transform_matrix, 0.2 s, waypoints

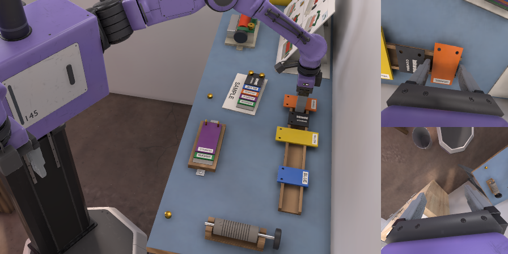R 361 -223 392, 0 0 -100, 0 100 0, 94. L 432 682 29, 0 0 -100, -49 87 0, 68. Base. Camera 905 -367 1018, -47 52 -71, 74 67 0
right matrix: -1.000 -0.001 0.001 0.361 -0.001 1.000 0.001 -0.223 -0.001 0.001 -1.000 0.392; gripper: 0.094
left matrix: -0.872 -0.489 0.003 0.432 -0.489 0.872 0.000 0.682 -0.003 -0.002 -1.000 0.029; gripper: 0.068
base: 0.000 0.000 0.000

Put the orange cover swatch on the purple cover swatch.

left matrix: -0.872 -0.489 0.004 0.432 -0.489 0.872 0.000 0.682 -0.003 -0.002 -1.000 0.029; gripper: 0.050
